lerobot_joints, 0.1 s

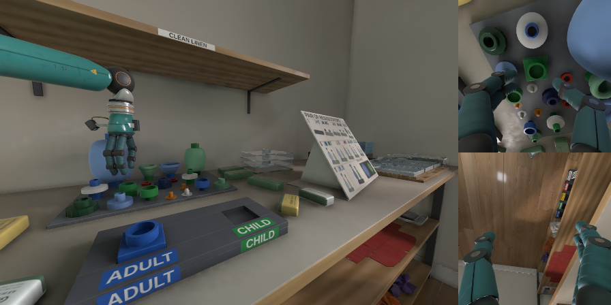R joints 110 102 -76 121 103 -85 -12, 426 -342 121, 0 0 -100, 55 84 0, 126, tips 0 -75 146, 12 74 147, -12 74 147. L joints 87 91 -54 92 -84 91 52, 521 426 93, 0 0 -100, 89 45 0, 58, tips 0 38 145, 12 -36 146, -12 -37 146. Torso joints 357. Base. Camera 181 24 181, 96 26 -11, 26 -97 0
{"right_j1.pos": 109.6, "right_j2.pos": 102.0, "right_j3.pos": -75.7, "right_j4.pos": 121.4, "right_j5.pos": 103.5, "right_j6.pos": -85.2, "right_j7.pos": -11.8, "right_grip.pos": 100, "right_thumb_x.pos": 0.0, "right_thumb_y.pos": -74.9, "right_thumb_z.pos": 145.6, "right_index_x.pos": 11.5, "right_index_y.pos": 73.6, "right_index_z.pos": 146.7, "right_middle_x.pos": -11.5, "right_middle_y.pos": 73.6, "right_middle_z.pos": 146.7, "left_j1.pos": 87.5, "left_j2.pos": 91.0, "left_j3.pos": -54.1, "left_j4.pos": 92.4, "left_j5.pos": -84.0, "left_j6.pos": 90.7, "left_j7.pos": 51.6, "left_grip.pos": 46, "left_thumb_x.pos": 0.0, "left_thumb_y.pos": 38.1, "left_thumb_z.pos": 145.0, "left_index_x.pos": 11.5, "left_index_y.pos": -36.3, "left_index_z.pos": 146.5, "left_middle_x.pos": -11.5, "left_middle_y.pos": -37.2, "left_middle_z.pos": 146.1, "t1.pos": 357.0, "forward.pos": 0.0, "left.pos": 0.0, "turn_left.pos": 0.0}

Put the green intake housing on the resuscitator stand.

{"right_j1.pos": 109.6, "right_j2.pos": 102.0, "right_j3.pos": -75.7, "right_j4.pos": 121.4, "right_j5.pos": 103.5, "right_j6.pos": -85.1, "right_j7.pos": -11.8, "right_grip.pos": 100, "right_thumb_x.pos": 0.0, "right_thumb_y.pos": -74.9, "right_thumb_z.pos": 145.6, "right_index_x.pos": 11.5, "right_index_y.pos": 73.6, "right_index_z.pos": 146.8, "right_middle_x.pos": -11.5, "right_middle_y.pos": 73.6, "right_middle_z.pos": 146.8, "left_j1.pos": 87.6, "left_j2.pos": 90.6, "left_j3.pos": -54.1, "left_j4.pos": 90.9, "left_j5.pos": -84.3, "left_j6.pos": 90.7, "left_j7.pos": 51.8, "left_grip.pos": 46, "left_thumb_x.pos": 0.0, "left_thumb_y.pos": 37.4, "left_thumb_z.pos": 145.1, "left_index_x.pos": 11.5, "left_index_y.pos": -36.7, "left_index_z.pos": 146.5, "left_middle_x.pos": -11.5, "left_middle_y.pos": -37.7, "left_middle_z.pos": 146.1, "t1.pos": 357.0, "forward.pos": 0.0, "left.pos": -0.1, "turn_left.pos": 0.0}
